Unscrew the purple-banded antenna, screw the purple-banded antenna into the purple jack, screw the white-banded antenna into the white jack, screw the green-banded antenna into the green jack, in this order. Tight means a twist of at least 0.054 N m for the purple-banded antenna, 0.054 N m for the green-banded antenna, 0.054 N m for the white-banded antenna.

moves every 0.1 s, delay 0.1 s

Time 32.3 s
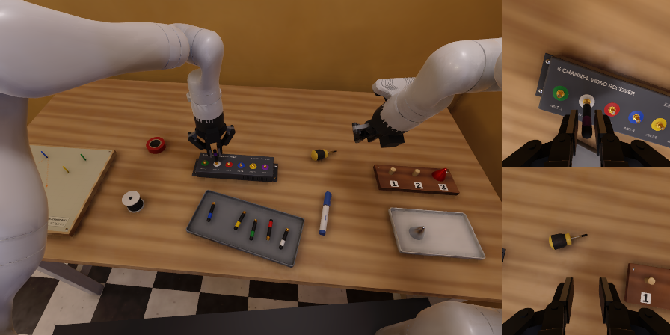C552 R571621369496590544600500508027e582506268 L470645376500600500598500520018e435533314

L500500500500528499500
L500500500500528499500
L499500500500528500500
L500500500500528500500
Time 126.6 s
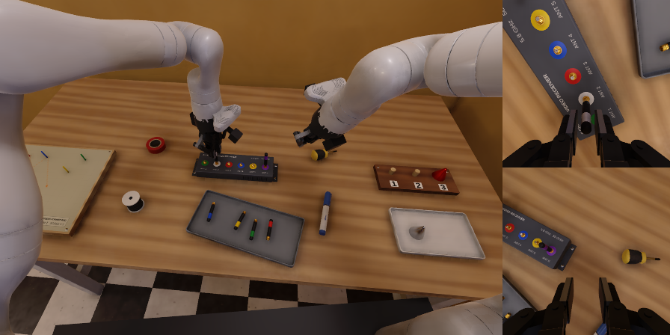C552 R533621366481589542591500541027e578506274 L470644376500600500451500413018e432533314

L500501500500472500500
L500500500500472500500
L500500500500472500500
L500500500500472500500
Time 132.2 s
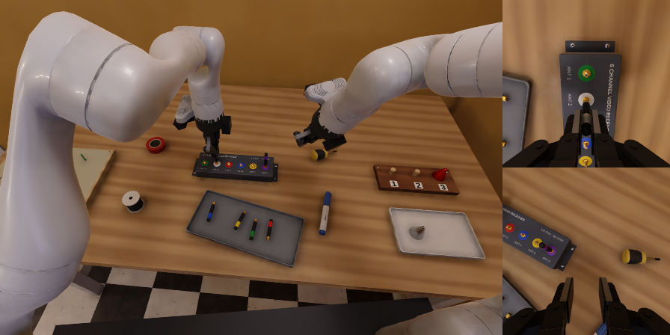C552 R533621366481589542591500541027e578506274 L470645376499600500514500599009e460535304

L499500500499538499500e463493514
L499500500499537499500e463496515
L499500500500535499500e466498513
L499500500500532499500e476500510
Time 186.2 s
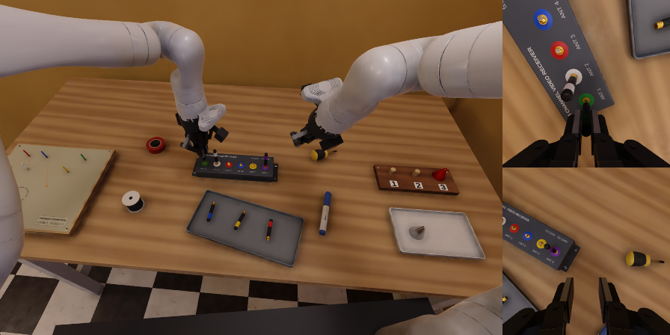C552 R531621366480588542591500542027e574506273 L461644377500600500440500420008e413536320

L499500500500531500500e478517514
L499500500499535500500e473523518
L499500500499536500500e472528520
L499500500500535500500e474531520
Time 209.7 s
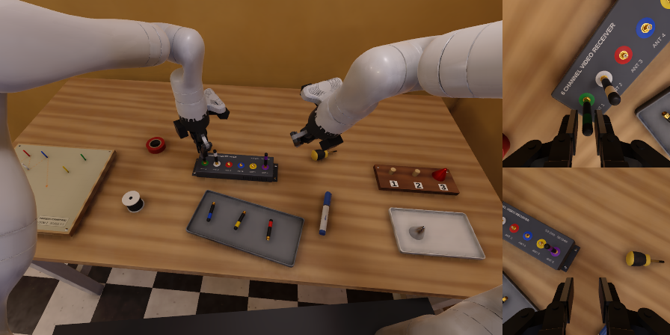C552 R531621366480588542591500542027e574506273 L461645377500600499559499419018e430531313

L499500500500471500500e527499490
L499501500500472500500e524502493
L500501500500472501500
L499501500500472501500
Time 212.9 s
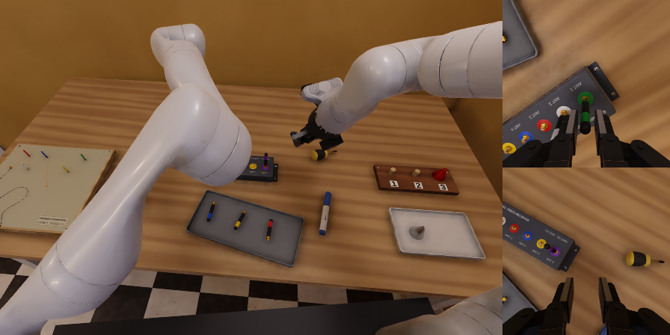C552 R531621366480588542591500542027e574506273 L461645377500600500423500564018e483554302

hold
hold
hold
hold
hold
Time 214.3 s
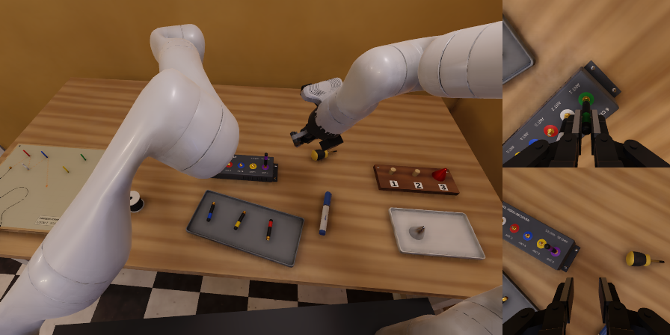C552 R531621366480588542591500542027e574506273 L461645377500600500440500580008e478548302

L498501501500537500500e464474503
L498501501500538499500e462477505
L498500501500538499500e461480506
L499500501501538499500e461484507
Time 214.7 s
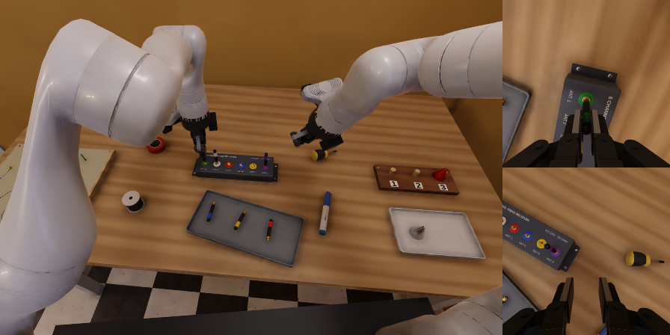C552 R531621366480588542591500542027e574506273 L461645377500600499493500600008e462537304

L499500501501538499500e461487509
L499500501500538500500e461491511
L499500501500538500500e461494512
L499500501500536499500e463496511
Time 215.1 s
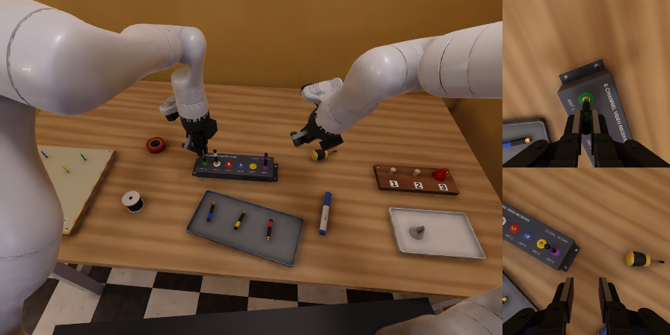C552 R531621366480588542591500542027e574506273 L461645377499600500550501587008e446531308

L499500501500532499500e468499510
L499500501500530499500e476501508
L499500501500529499500
L499500501500528499500
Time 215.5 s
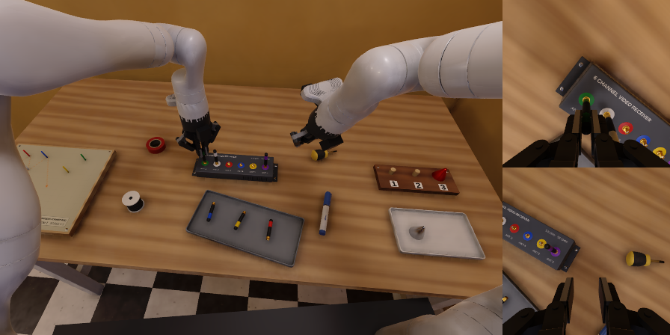C552 R531621366480588542591500542027e574506273 L461645377499600500586501551008e433530312

L499500502500528499500
L499500502500529500500
L499500502500529500500
L499500502500528499500
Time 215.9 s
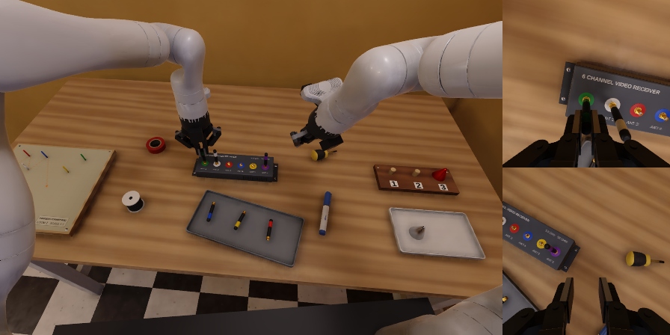C552 R531621366480588542591500542027e574506273 L461645377500600500600500508008e429531313

L499500501500528499500
L499500501500529500500
L499500501500529500500
L499500501500529500500
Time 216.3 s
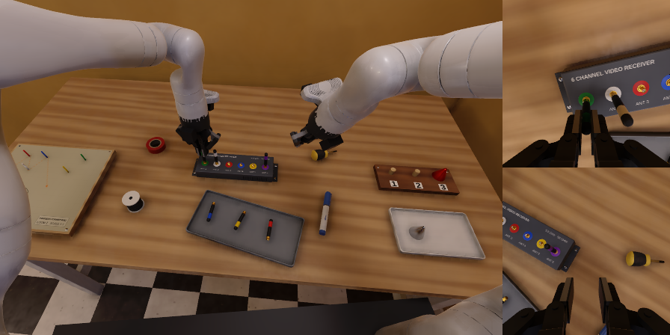C552 R531621366480588542591500542027e574506273 L461645377500600500593500464008e425532315

L499500501500528500500
L499500502500528500500
L499500501500529500500
L499500501500529500500
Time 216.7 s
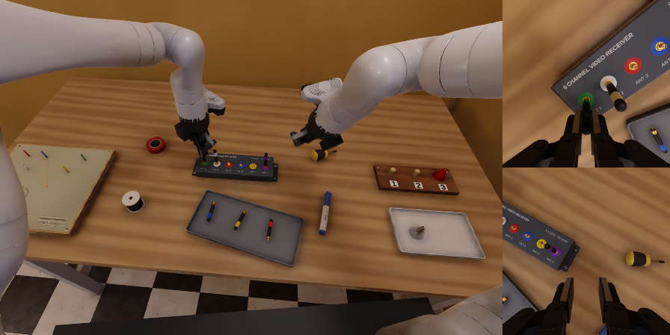C552 R531621366480588542591500542027e574506273 L461645377500600500569500427008e421533317

L499500501500529500500
L499500501500529500500
L499500501500528500500
L500500501500528500500
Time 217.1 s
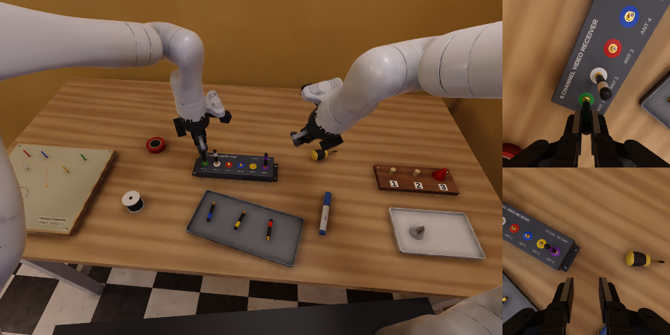C552 R531621366480588542591500542027e574506273 L461645377500600500530500405008e417534318

L500500501500529500500e490507507
L499500501500529500500e489507507
L499500501500529500500e487509508
L500500501500528500500e481514512
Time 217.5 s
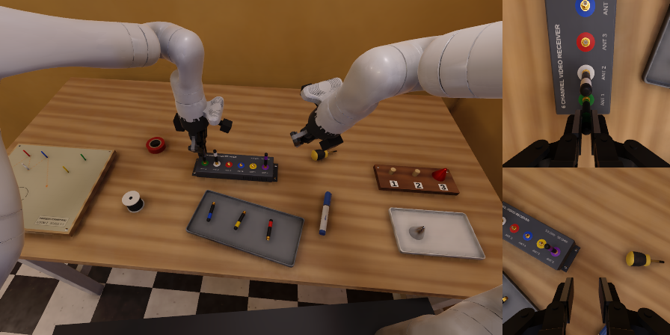C552 R531621366480588542591500542027e574506273 L461645377500600500486500401008e413537321

L500500501500528500500e477518515
L500500501500531500500e476522517
L499500501500534500500e475527518
L499500501500535500509e476531519
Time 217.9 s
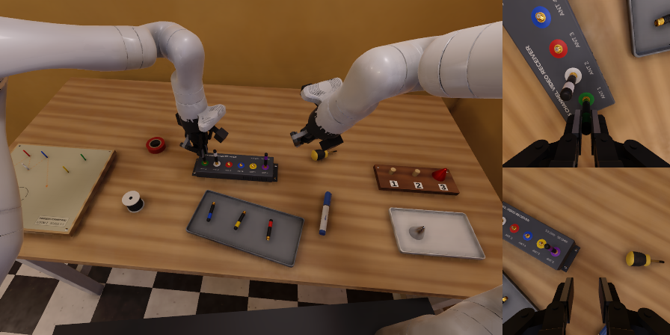C552 R531621366480588542591500542027e574506273 L461645377500600500443500418008e404544327

L499500501499525499500e483525514
L499500501499510499500e492512507
hold
L500500500500500500500
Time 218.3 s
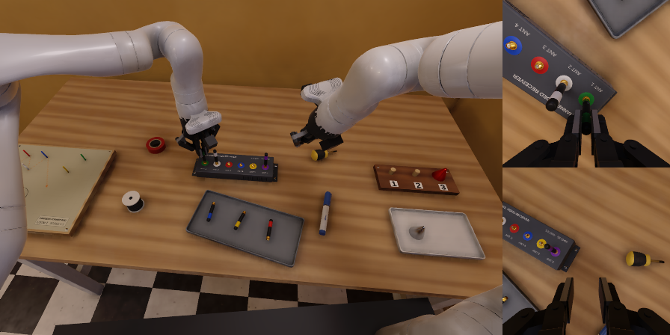C552 R531621366480588542591500542027e574506273 L461645377500600500417500444010e397553332

hold
hold
L500500499500490500500e506491495
L500501499500475500500e515478488
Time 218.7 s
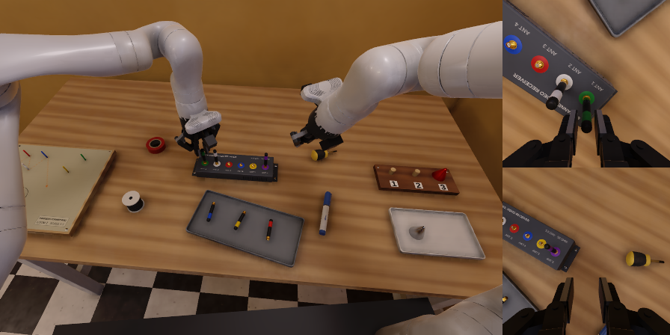C552 R531621366480588542591500542027e574506273 L460645377500600500417500444018e397554332

L501500500500467500500e522472483
L500499500500464500500e526472481
L499499500500463500500e528473480
L500499500500463500500e530476481
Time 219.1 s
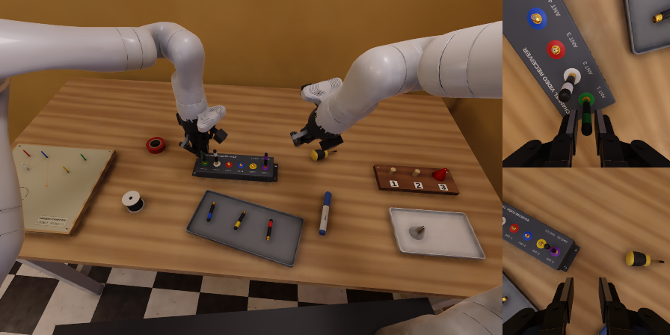C552 R531621366480588542591500542027e574506273 L461645377500600500451500413018e406543326

L500499500500462500500e532480481
L500499500500462500500e532483482
L499500500500463500500e533487483
L499500500501463500500e533490484
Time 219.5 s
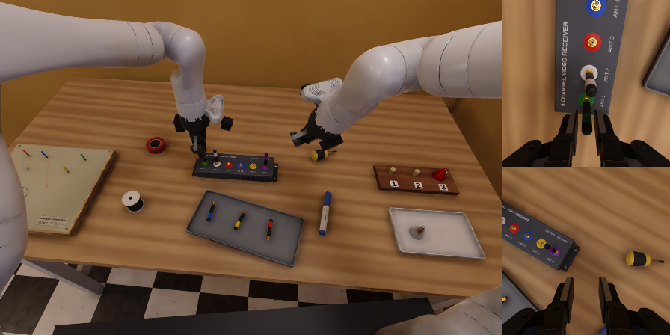C552 R531621366480588542591500542027e574506273 L461645377500600499509499400018e420534318

L500499500501462500500e534492484
L500500500500464500500e534496486
L499500501500468500500e531499489
L499500501500470501500e525500491
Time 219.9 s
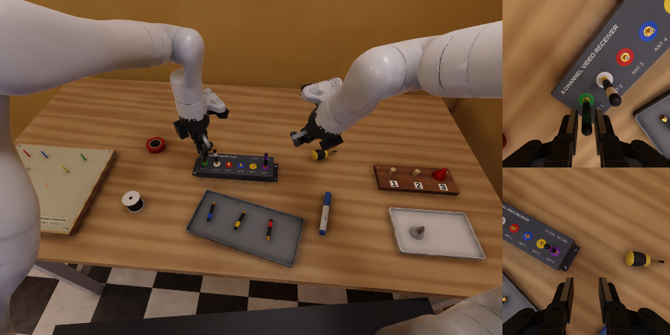C552 R531621366480588542591500542027e574506273 L461645377501600500562499422018e435531311

L500500500500471501500e517501494
L500501500500472500500
L499501500500472500500
L499500500500472501500
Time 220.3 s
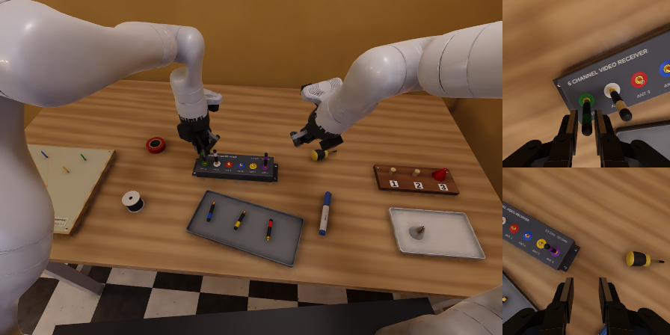C552 R531621366480588542591500542027e574506273 L461645377501600500591499458018e443531308

L501500499500472500500
L500501500500472500500
L499500500500472500500
L501500499500472500500
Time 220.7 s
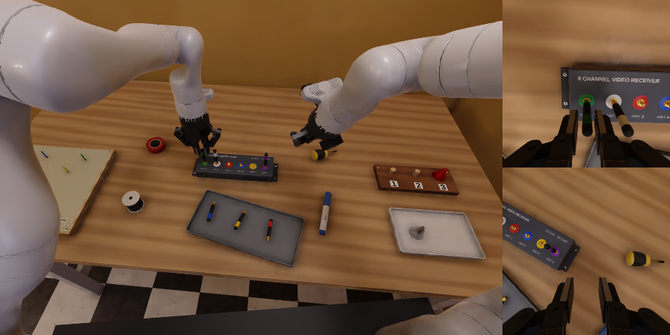C552 R531621366480588542591500542027e574506273 L460645377500600500600500501018e447531307

L500500500500471501500
L500501500500471500500
L500500500500472500500
L499499500500472500500
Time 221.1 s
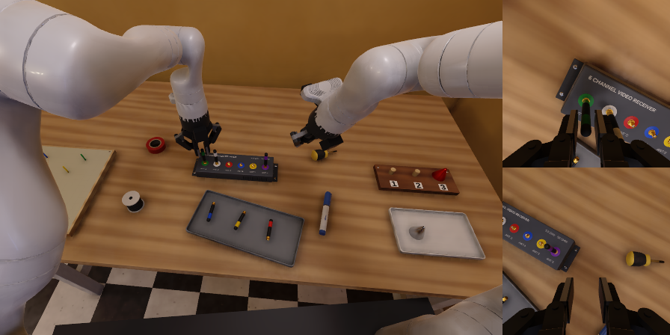C552 R531621366480588542591500542027e574506273 L460645377500600500587499550018e452532306

R500500500 L501500500500472500500
L500501500500472500500
L500501500500472500500e513505498
L499500500499471500500
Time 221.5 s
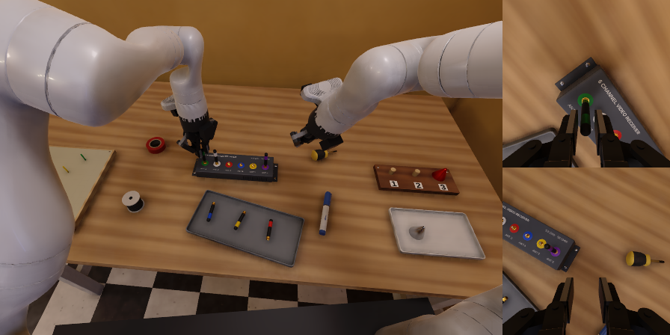C552 R531621366480588542591500542027e574506273 L461645377500600501561499579018e455533305

L500500500499471500500
L500500501500472501500
L501500500500472500500
L500500499500471500500
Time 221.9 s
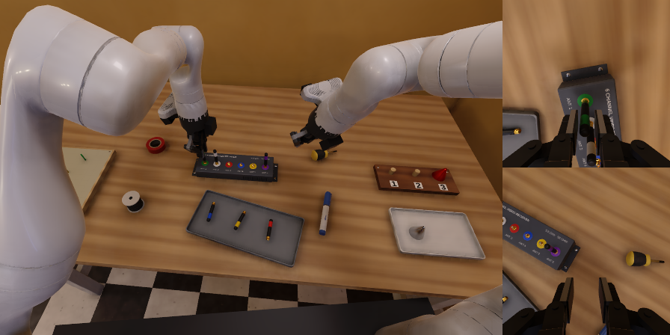C552 R531621366480588542591500542027e574506273 L461645377500600500515500599018e461536304

L498501500500468500500e522512497
L501501500500464500500e535522496
L501500500500463500500e537526497
L500500500500465500500e533529499
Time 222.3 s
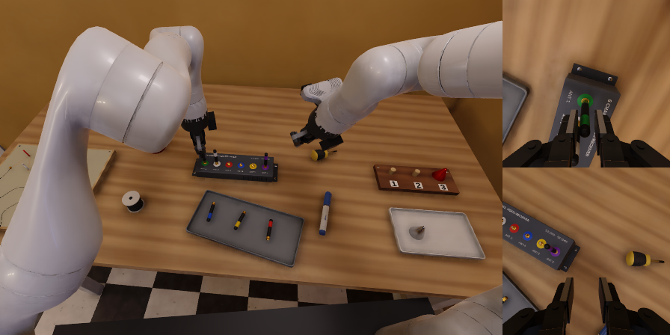C552 R531621366480588542591500542027e574506273 L460645377500600500470500595018e469541303

L500501500499466500500e530531501
L501501500499469500500e525530503
L500500501500482500500e514519502
hold
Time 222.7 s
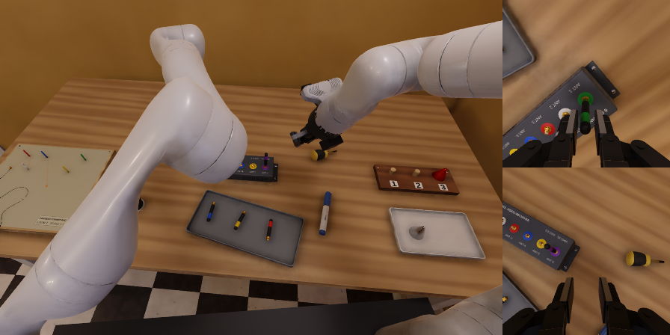C552 R531621366480588542591500542027e574506273 L461645377500600500426500567018e483553302

L499501500
L500501500500500500489
L500500500500500500500
hold
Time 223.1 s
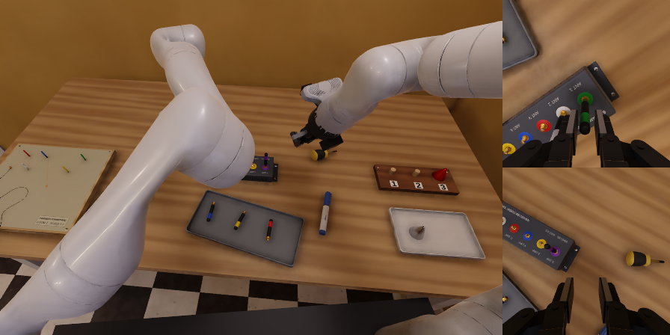C552 R531621366480588542591500542027e574506273 L461645377500600500423500564018e484555302

L500500500
hold
hold
L499500500500503500500
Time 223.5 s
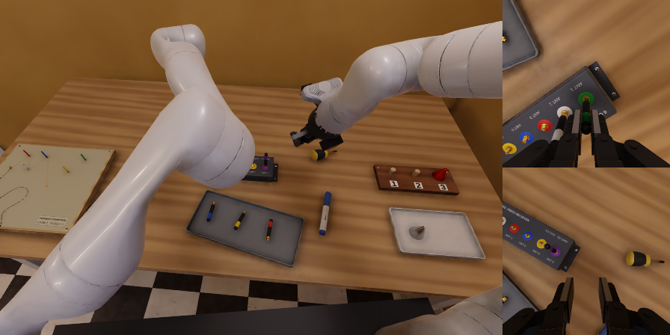C552 R531621366480588542591500542027e574506273 L461645377500600500423500564009e484555302

L499500500500516500497e486484500
L498500500500529500500e474471500
L498500500500534500500e469469501
L498500500500536500500e465470502
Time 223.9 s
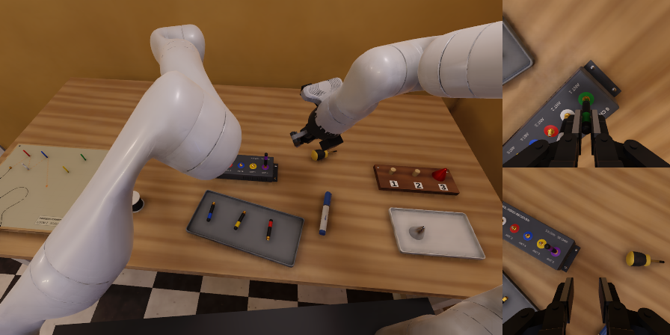C552 R531621366480588542591500542027e574506273 L461645377500600500440500580008e478548302

L498500500500538500500e462473504
L498500501500538500500e460476506
L498500501500537500500e461480507
L498500501500537499500e461484508
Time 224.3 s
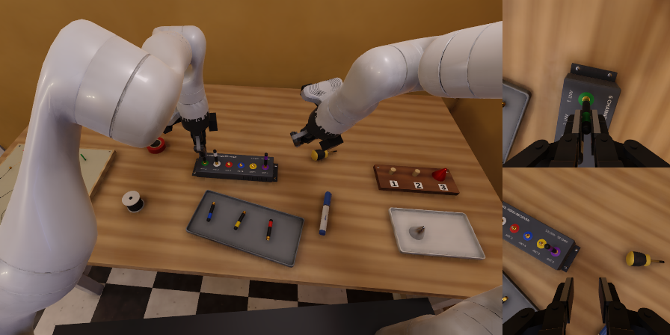C552 R531621366480588542591500542027e574506273 L461645377499600500494500600008e463537304

L498500501500534499500e463488508
L498500501500531499500e467491508
L498500501500529499500e470494508
L499500501500528500500e475496507
